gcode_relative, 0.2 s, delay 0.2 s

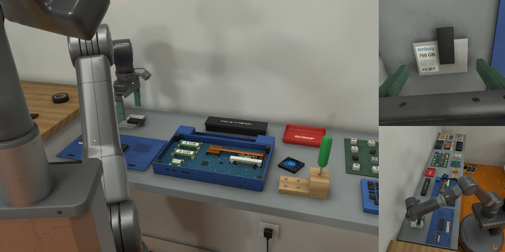R 713 61 875, 0 0 -100, -94 33 0, 110. Base. Camera -486 -192 1438, 88 3 -47, 0 -100 -5

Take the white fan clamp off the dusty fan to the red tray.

G91 G1 X-27.3 Y-31.3 Z11.8
